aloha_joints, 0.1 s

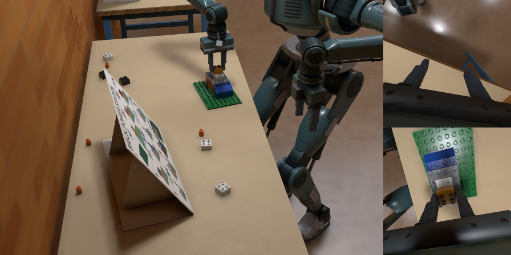R joints 94 42 -110 135 -101 76 22, 293 -134 90, 0 0 -100, 95 -32 0, 34. L joints 119 81 -120 117 -87 87 16, 370 379 168, 0 0 -100, 31 95 0, 71. Torso joints 332. Base. Camera 1271 1176 977, -45 -69 -58, -82 57 -4
[2.083, 1.412, -2.098, 2.039, -1.512, 1.521, 0.285, 0.65, 1.638, 0.736, -1.928, 2.357, -1.757, 1.321, 0.389, 0.31, 0.332, 0.000, 0.000, 0.000]

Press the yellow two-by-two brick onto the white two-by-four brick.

[2.083, 1.412, -2.098, 2.039, -1.512, 1.521, 0.285, 0.65, 1.637, 0.736, -1.929, 2.356, -1.758, 1.320, 0.389, 0.37, 0.332, 0.000, 0.000, 0.000]
